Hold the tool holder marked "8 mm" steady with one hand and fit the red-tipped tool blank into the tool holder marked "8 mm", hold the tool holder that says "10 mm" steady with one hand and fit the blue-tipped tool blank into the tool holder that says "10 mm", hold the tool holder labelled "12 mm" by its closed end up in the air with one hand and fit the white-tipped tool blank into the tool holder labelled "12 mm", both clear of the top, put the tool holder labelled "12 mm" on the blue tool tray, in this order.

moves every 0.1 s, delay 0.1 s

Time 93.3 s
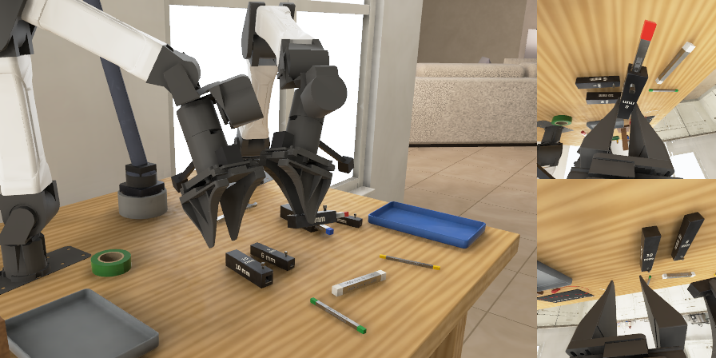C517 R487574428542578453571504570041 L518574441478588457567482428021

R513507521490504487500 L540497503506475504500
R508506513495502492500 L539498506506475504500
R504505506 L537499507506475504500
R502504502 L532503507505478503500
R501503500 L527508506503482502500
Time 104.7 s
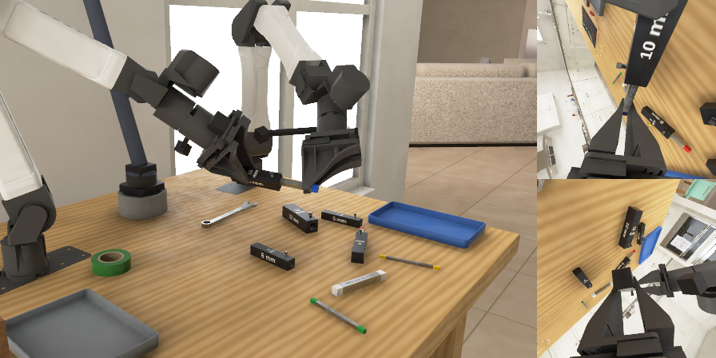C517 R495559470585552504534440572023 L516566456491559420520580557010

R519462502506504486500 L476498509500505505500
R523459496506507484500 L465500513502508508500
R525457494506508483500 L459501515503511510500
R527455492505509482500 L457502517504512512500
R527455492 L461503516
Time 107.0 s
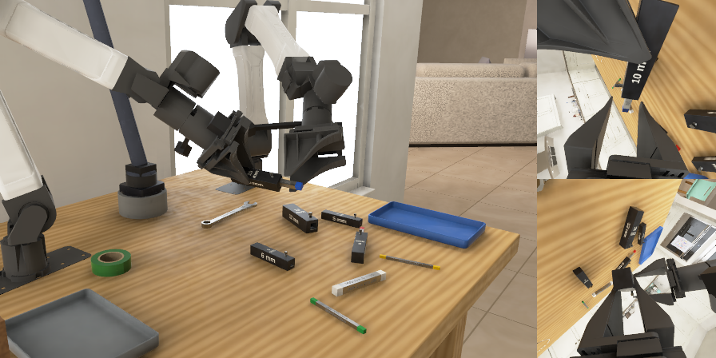C517 R495559470585553503534441573023 L511564461491560420522579557044

R524481483499511493500 L498505525504506483500
R523489474494515496500 L495513526505509477500
R520495465490518500500 L496518529507511472500
R518496459486519502500 L498520530508512469500
R515496456484519502500 L502519531509513468500
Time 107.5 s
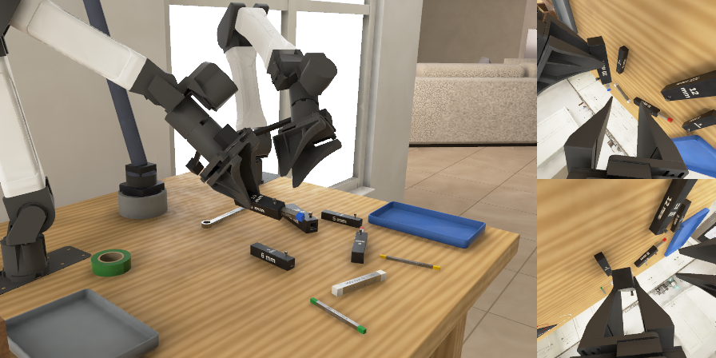C517 R497569456574563477556461573023 L511568474504567425556561557044

R513494457483517502500 L505519531510513469500
R510494458483515502500 L507518531510513469500
R510497465485513500500 L507517528510512472500
R510503475488510497500 L507516523509510477500
R510508485492506496500 L505514517507507484500
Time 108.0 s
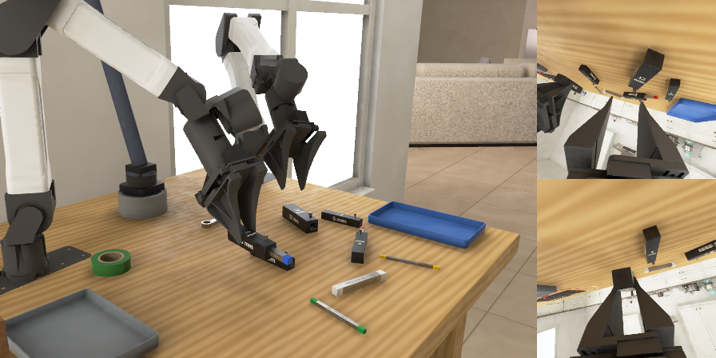C517 R494577436552565444575496565023 L514576487524570433587515547044

R510509493496503494500 L502512512504504491500
R508509497498501494500 L500509507502502496500
R506508499499501496500 L500506503
R505505498499501497500
R505502498499501498500 L500502501
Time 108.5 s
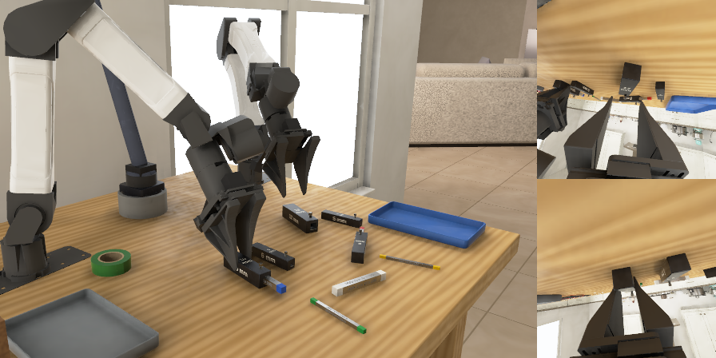C517 R492587435549565442576501565022 L515580491529571435590502543044

R504503498
hold
hold
R504503498499501498518
L500500500
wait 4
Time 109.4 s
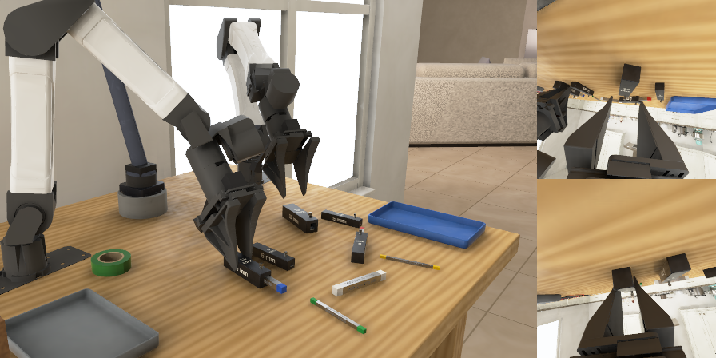C517 R492587435549565442576501565025 L515581492529571435590502543044

hold
hold
R501502497
R501496498499501500500
R501488498
R501478498500499501500
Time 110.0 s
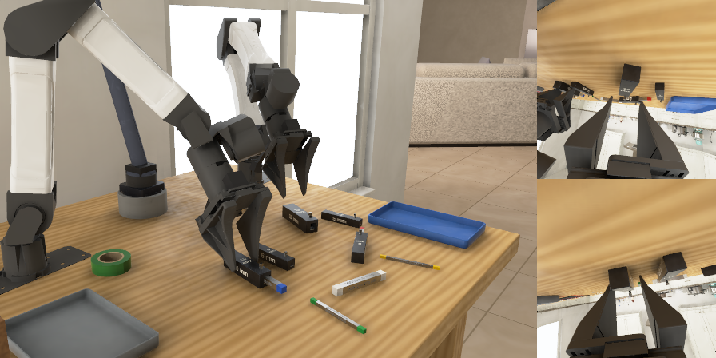C517 R493587435550564442576500565041 L515581492529571435590502543044

R501472499501497503491
R504476500502492508500
R508486500502487514500
R514495499503480518500
R520501499504475519500
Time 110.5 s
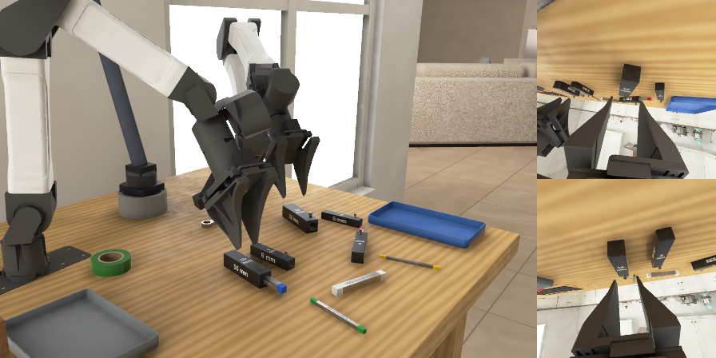C517 R495578435548571448568507573032 L515581492529571435590502543044

R525503497505472518500
R527503494506470516500
R529502490506467513500
R530502487506466509500
R531500485506466505500
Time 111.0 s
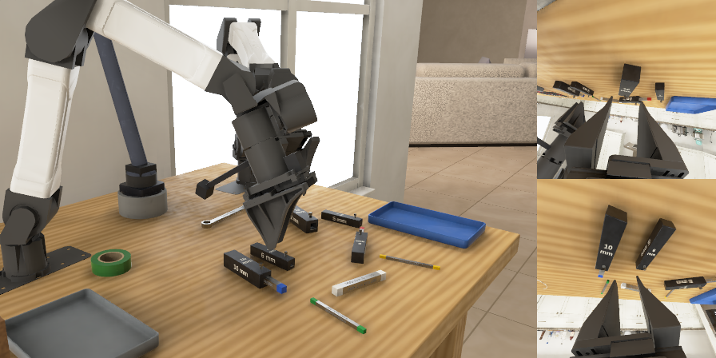C517 R507578433545586478523513596032 L515581492529571435590502543044

R531499483505466502500
R532498481504466498500
R533498480504467494500
R530500480503471492500
R525502482502476492500
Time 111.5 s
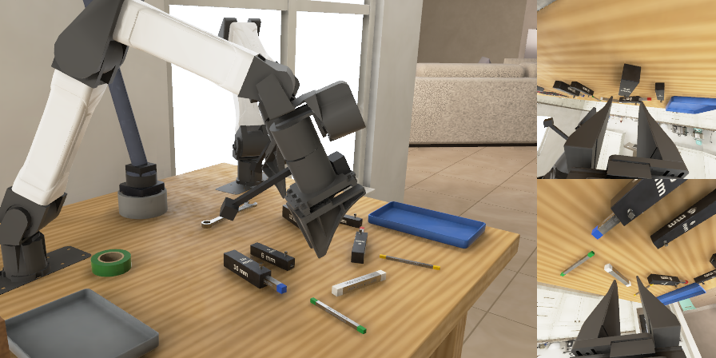C517 R524577425549586512465506594032 L515581492529571435590502543044

R515506488501483495500
R507509494501490498500
R501510497
R499508499
hold
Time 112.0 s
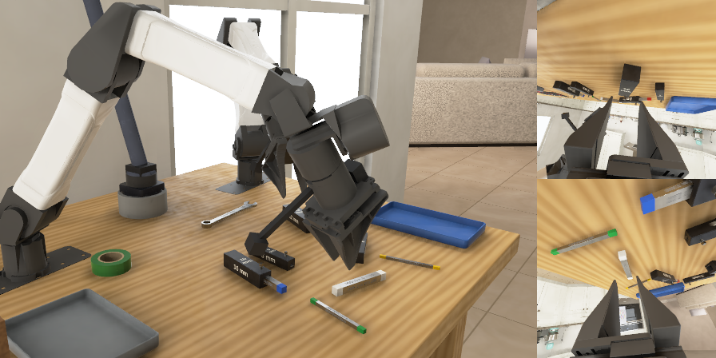C517 R531579419551582527443509582032 L515581492529571435590502543044

hold
hold
R500506500 L500505499
R500510501 L500510499501500500500
R500516500501500500500 L500516498501499501500
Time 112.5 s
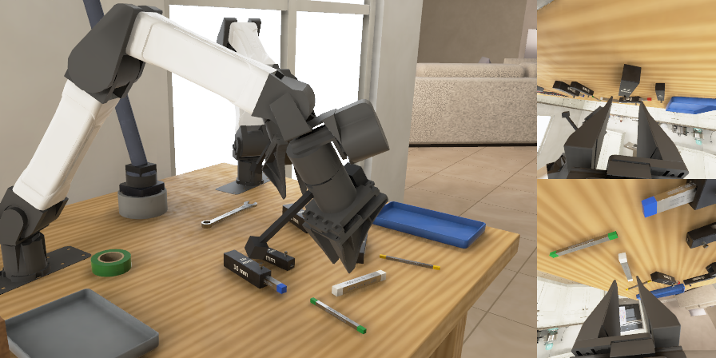C517 R531581420551582527443509581032 L515582491529571435590502543044

R500521500 L499519498
R501522502 L499520499
R500519500 L499517500
R500514500 L500513500
R499510500 L500509500
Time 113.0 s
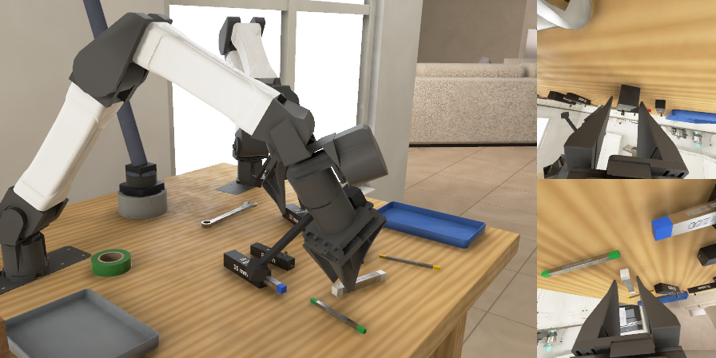C517 R531589420551581528443508581032 L515590491529571436590503543044

L499506500
hold
hold
R499504501501500501468 L500501500500500500460
L500501500500500500460
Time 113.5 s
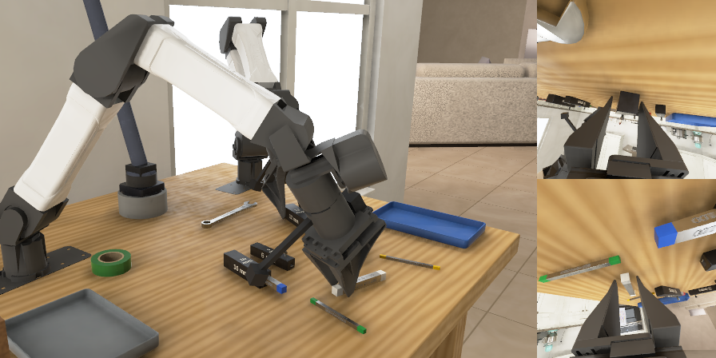C517 R531590420551581528443509582030 L515592491529571436590503543044

L499501500500500500465
R500503501500500500500
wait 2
R502493500500500499500 L503487493496500498500
R505482501500499497500 L506472485492500497500
R506470500500499496500 L510456479489500495500
R506460503499497494500 L513443472486502493500
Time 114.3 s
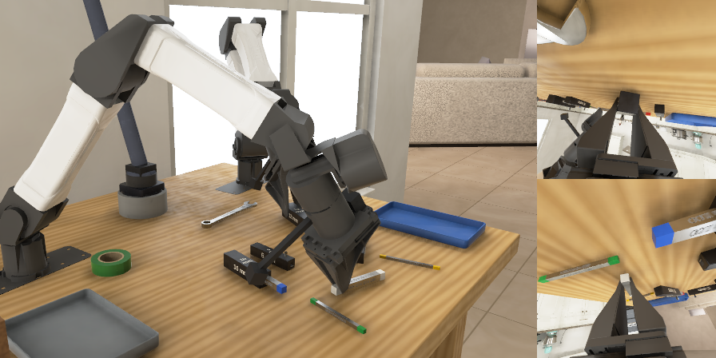C517 R531589420551581528442508581011 L514591492528572437590503544026

R504455509498491492500 L515437470485506490500
R500457513497484491500 L515439472486510487500
R493464519496477489500 L515446475488515483500
R488472522495472487500 L515453476490519480500
R486477525494468485500 L515456476490522478500
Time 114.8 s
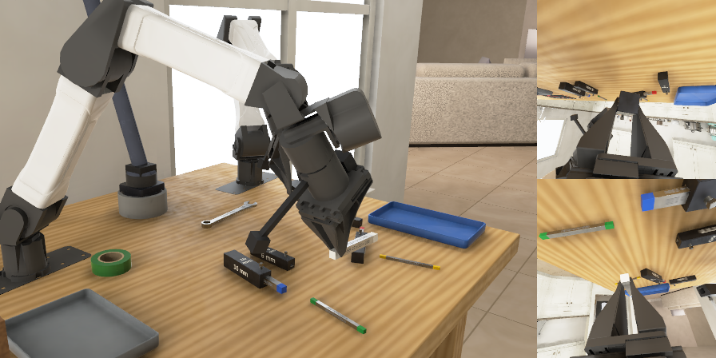C517 R529575424551579534429516569011 L516577489526569432595495531026

R487479526494467483500 L515455475489522477500
R486478527494467481500 L516451473488523476500
R484476528494467479500 L517448471487523475500
R485477527495471480500 L517449471486520476500
R488478526497475482500 L515453473486517478500
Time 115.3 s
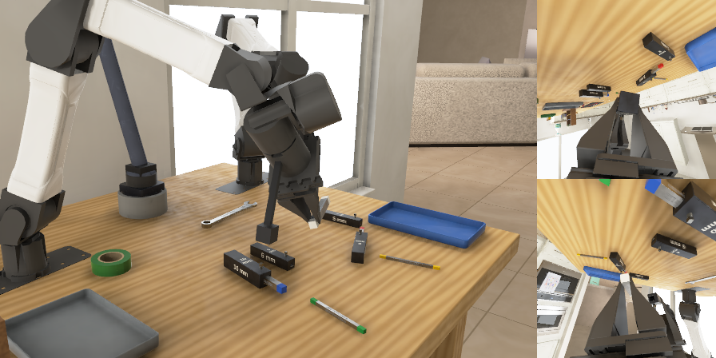C517 R521567436546572552411541521011 L520569486516565426595468492026

R493483523499482486500 L512458476486511483500
R498487520500489490500 L510461478486507488500
R500491515500495494500
R502492511 L509463481486502492500
R503492506 L509464481
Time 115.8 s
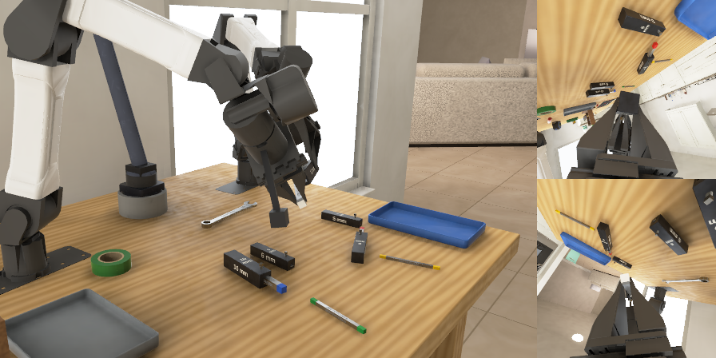C517 R516563445543567561417556497011 L521566484511562422586455477026

hold
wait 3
R504491505502499496500
R506492507
R506492509
R506492510502499497500 L509463480485501493500
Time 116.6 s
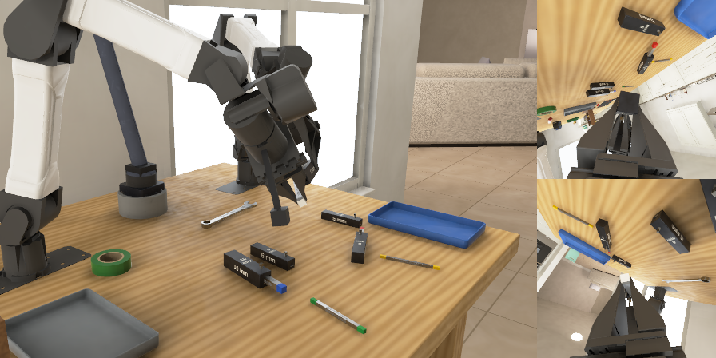C517 R517563447543566562418557497011 L521566484511562422586455476026

R510491510502498496500 L507461478484502493500
R514489509502498495500 L505460477484503493500
R517489508502498494500 L506460477484504493500
R517489507502499494500 L505460477
R511486508501502494500 L503460476
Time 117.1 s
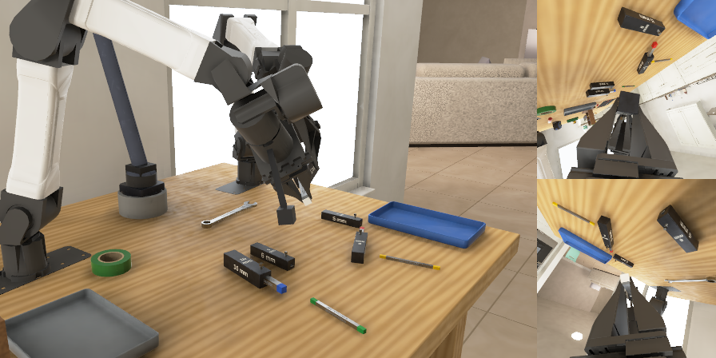C517 R519563449543565562418557497011 L521565484511562422586455476026

R505482509501506493500 L502459475483505494500
R500481508500510494500
R497481509501512494500 L501460475483505494500
R495480512501513495500 L503460475
R493480515502513495500 L504460475483504493500
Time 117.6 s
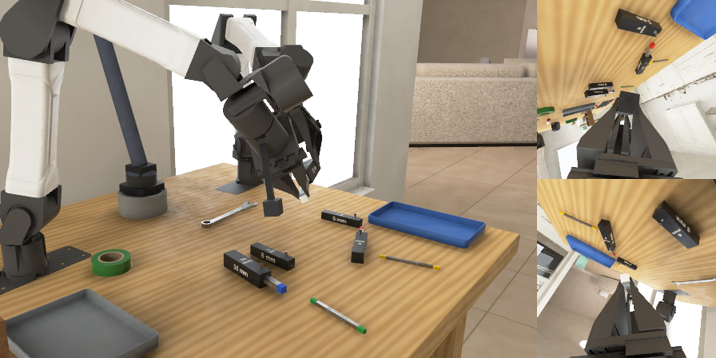C517 R518561450551567554418557507011 L522565484512562422586454477026

R497483516502508496500 L505462476484503493500
R502486516502503496500 L507464478485502493500
R506489515502500496500 L508465481486501493500
R508490513502499496500 L508465481486501493500
hold
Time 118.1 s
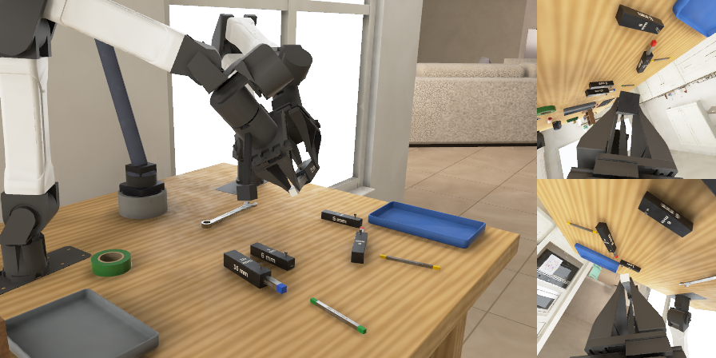C517 R515560453558568544420557518011 L521565483511562422586454476026

hold
R506490505
L508466481
R506490506
R508489511501499496500
R509487517501499495500 L508465480
R510487519502499495500
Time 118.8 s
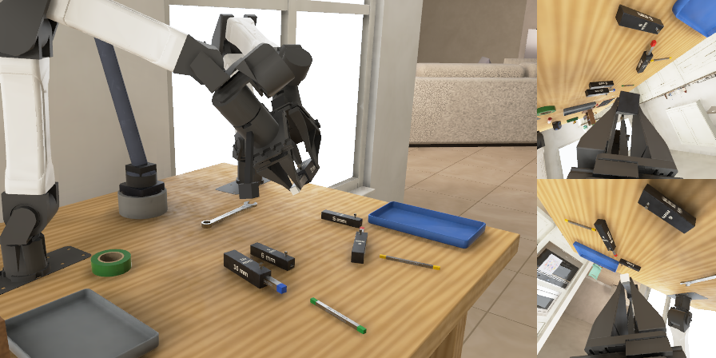C517 R515560455558568544420557518011 L521565483512561422586454476026

R510486520503499495500 L508465479
R510482529506495494500 L505460475483503493500
R510478538509491492500 L503455471480505493500
R509474543510488490500 L502450469479506493500
R507471547511487490500 L502447467477507492500
